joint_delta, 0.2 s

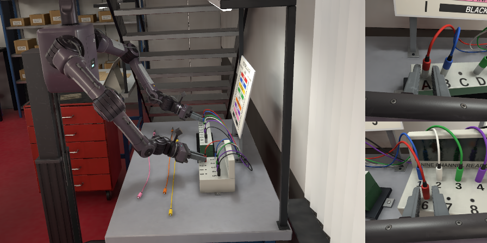R joints 51 37 -116 79 40 -34 79, 594 -150 931, 91 16 -39, 17 -98 -1, 19. L joints 57 55 -115 81 32 -17 87, 610 303 958, 89 -17 -42, -18 -98 2, 19. Torso joints 917. Base. Camera 550 -1727 1630, -2 95 -32, 100 1 -5

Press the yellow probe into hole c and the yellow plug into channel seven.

R503512498523508493488500 L503516499523502496490508 B500500500
